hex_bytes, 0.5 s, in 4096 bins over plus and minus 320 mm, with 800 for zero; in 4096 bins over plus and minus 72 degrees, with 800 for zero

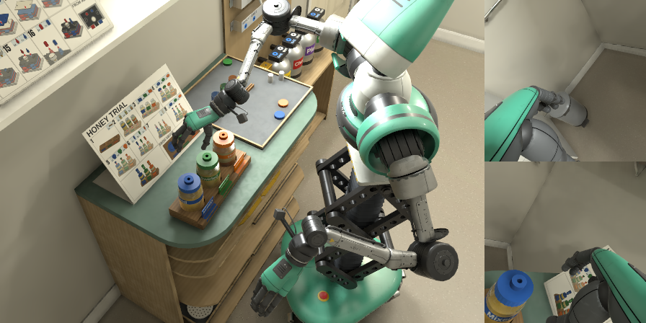R -163 1053 1006, -29 94 -19, -87 -34 -36, 72, tips 15 6 125, 24 92 126, 6 94 125, -10 40 66, -22 39 59. L 71 1114 550, 1 100 -1, 79 0 61, 96, tips 15 12 123, 21 -106 124, 4 -106 125, -12 -107 122, -28 -104 102. Base. Camera 2083, 0 74 67, 100 1 0

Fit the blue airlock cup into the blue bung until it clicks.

50E6477A58AB79C8F89F38078607F77FD7B58017FF7BB7FD8008037FA8028007FA800800800800800800000800800800800800800800800800800800800800800800800800800
